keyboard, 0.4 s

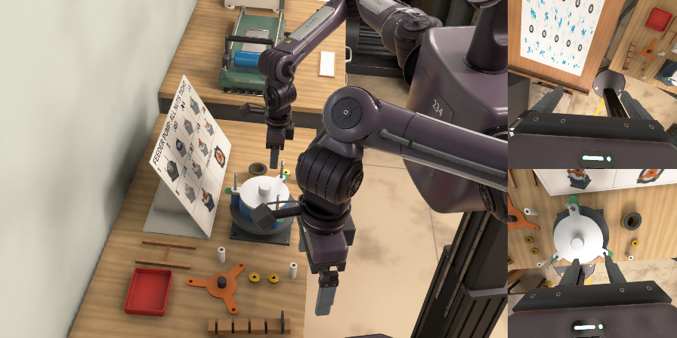R 95 1030 1219, 0 100 0, 11 0 99, 48. L 117 704 561, 0 100 0, -14 0 99, 110. Base. Camera 1245, 2 66 75, 100 -4 0

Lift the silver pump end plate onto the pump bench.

R> a21 f63 s32 L> s1
